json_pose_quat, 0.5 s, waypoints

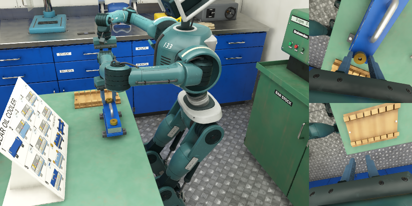R 349 -263 178, 0 0 -100, 100 1 0, 28. L 370 -33 77, 0 0 -100, 97 23 0, 41. Base. Camera 457 1102 750, -22 -82 -52, -97 25 2
{"right": {"position": [0.349, -0.263, 0.178], "rotation": [0.002, -0.704, -0.710, 0.000], "gripper": 0.028}, "left": {"position": [0.370, -0.033, 0.077], "rotation": [0.002, 0.619, 0.786, -0.001], "gripper": 0.041}, "base": [0.000, 0.000, 0.000]}

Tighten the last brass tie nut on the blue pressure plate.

{"left": {"position": [0.370, -0.034, 0.077], "rotation": [0.002, 0.232, 0.973, 0.001]}}
